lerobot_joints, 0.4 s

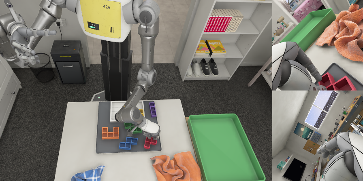R joints 43 28 -1 119 -114 55 -86, 556 -24 675, -2 99 14, 100 2 -4, 104, tips 9 -10 133, 25 112 135, 7 113 135, -11 113 131. L joints 8 9 -9 90 -34 -106 94, 495 412 59, -4 12 -99, 4 -99 -12, 3, tips 16 -36 134, 17 -65 135, 7 -47 80, -11 -43 71. Torso joints 900. Base. Camera 976 371 1087, -61 -10 -79, -25 97 6
{"right_j1.pos": 42.9, "right_j2.pos": 28.2, "right_j3.pos": -0.9, "right_j4.pos": 119.0, "right_j5.pos": -114.3, "right_j6.pos": 54.9, "right_j7.pos": -85.8, "right_grip.pos": 100, "right_thumb_x.pos": 8.8, "right_thumb_y.pos": -9.9, "right_thumb_z.pos": 133.1, "right_index_x.pos": 24.9, "right_index_y.pos": 112.2, "right_index_z.pos": 134.9, "right_middle_x.pos": 6.5, "right_middle_y.pos": 112.7, "right_middle_z.pos": 135.3, "right_ring_x.pos": -11.4, "right_ring_y.pos": 113.1, "right_ring_z.pos": 131.3, "left_j1.pos": 8.3, "left_j2.pos": 9.3, "left_j3.pos": -9.2, "left_j4.pos": 90.2, "left_j5.pos": -33.6, "left_j6.pos": -106.0, "left_j7.pos": 94.2, "left_grip.pos": 3, "left_thumb_x.pos": 16.2, "left_thumb_y.pos": -36.2, "left_thumb_z.pos": 134.2, "left_index_x.pos": 16.8, "left_index_y.pos": -64.6, "left_index_z.pos": 135.4, "left_middle_x.pos": 6.7, "left_middle_y.pos": -47.1, "left_middle_z.pos": 80.3, "left_ring_x.pos": -10.8, "left_ring_y.pos": -43.1, "left_ring_z.pos": 71.1, "t1.pos": 900.4, "forward.pos": 0.0, "left.pos": 0.0, "turn_left.pos": 0.0}

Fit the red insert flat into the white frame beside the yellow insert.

{"right_j1.pos": 42.9, "right_j2.pos": 28.2, "right_j3.pos": -0.9, "right_j4.pos": 118.9, "right_j5.pos": -114.2, "right_j6.pos": 54.8, "right_j7.pos": -85.9, "right_grip.pos": 100, "right_thumb_x.pos": 8.8, "right_thumb_y.pos": -9.9, "right_thumb_z.pos": 133.1, "right_index_x.pos": 24.9, "right_index_y.pos": 112.2, "right_index_z.pos": 134.9, "right_middle_x.pos": 6.5, "right_middle_y.pos": 112.7, "right_middle_z.pos": 135.4, "right_ring_x.pos": -11.4, "right_ring_y.pos": 113.0, "right_ring_z.pos": 131.4, "left_j1.pos": 8.2, "left_j2.pos": 9.1, "left_j3.pos": -9.4, "left_j4.pos": 88.7, "left_j5.pos": -33.5, "left_j6.pos": -104.6, "left_j7.pos": 95.2, "left_grip.pos": 3, "left_thumb_x.pos": 16.5, "left_thumb_y.pos": -35.9, "left_thumb_z.pos": 134.3, "left_index_x.pos": 17.2, "left_index_y.pos": -64.6, "left_index_z.pos": 135.8, "left_middle_x.pos": 6.4, "left_middle_y.pos": -47.1, "left_middle_z.pos": 80.8, "left_ring_x.pos": -10.8, "left_ring_y.pos": -42.5, "left_ring_z.pos": 71.4, "t1.pos": 900.3, "forward.pos": 0.0, "left.pos": 0.0, "turn_left.pos": 0.0}
